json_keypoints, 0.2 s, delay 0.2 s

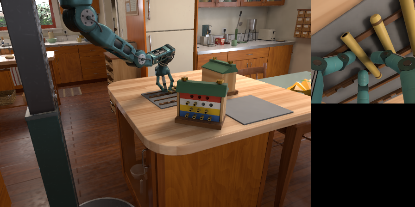R 564 240 942, 12 -18 -98, 53 -82 21, 29, tips 0 -23 153, 20 11 152, -20 11 152. Base. Camera -23 -971 1377, 36 86 -37, 92 -40 -3
{"arm": {"points": [549.9, 261.3, 1059.4, 550.6, 259.8, 936.9, 576.9, 219.4, 947.5], "thumb": [0.0, -23.2, 152.9], "index": [19.7, 11.4, 152.3], "middle": [-19.9, 11.5, 152.4]}, "base": [0.0, 0.0, 0.000]}

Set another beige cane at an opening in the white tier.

{"arm": {"points": [549.9, 260.9, 1080.6, 550.6, 259.5, 958.1, 576.8, 219.1, 968.6], "thumb": [0.0, -23.8, 152.6], "index": [19.9, 11.7, 152.4], "middle": [-20.0, 11.6, 152.9]}}
